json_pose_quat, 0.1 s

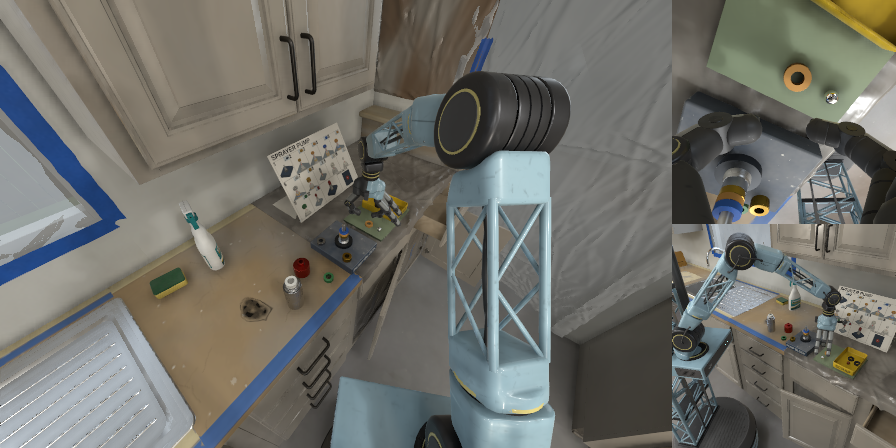R 740 219 1001, -1 0 -100, -8 -100 0, 38, tips 0 -32 158, 30 124 157, 0 30 161, -30 124 157. Base. Head 10 44. Camera 21 217 1640, 71 12 -70, 17 -99 0
{"arm": {"position": [0.740, 0.219, 1.001], "rotation": [0.000, -0.999, 0.042, 0.006], "gripper": 0.038, "thumb": [0.000, -0.032, 0.158], "index": [0.030, 0.124, 0.157], "middle": [0.000, 0.030, 0.161], "ring": [-0.030, 0.124, 0.157]}, "base": [0.000, 0.000, 0.000], "head": [0.167, 0.771]}

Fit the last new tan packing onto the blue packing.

{"arm": {"position": [0.762, 0.205, 0.972], "rotation": [0.001, -0.995, 0.095, 0.002], "middle": [0.000, 0.030, 0.160], "ring": [-0.030, 0.124, 0.158]}}
